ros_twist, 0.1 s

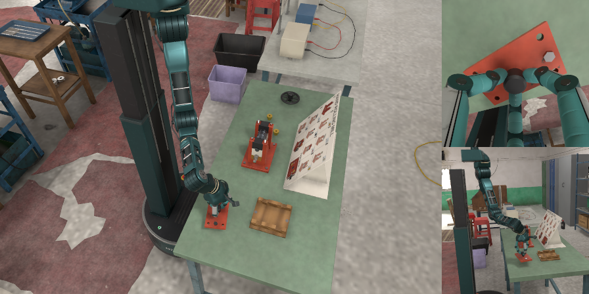R 347 -316 87, -1 1 -100, -76 -65 0, 23, tips 0 -21 152, 17 10 152, -16 9 152. Base. Camera 607 -955 1233, -23 62 -75, 95 32 -2

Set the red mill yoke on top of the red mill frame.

twist: {linear: {x: 0.041, y: 0.193, z: 0.137}, angular: {x: 0.00, y: 0.00, z: 0.00}}
gripper: {position: 0.008}
thumb: {thumb_x: 0.000, thumb_y: 0.000, thumb_z: 0.000}
index: {index_x: 0.000, index_y: 0.000, index_z: 0.000}
middle: {middle_x: 0.000, middle_y: 0.000, middle_z: 0.000}
cmd_vel: {linear: {x: 0.000, y: 0.000}, angular: {z: 0.00}}
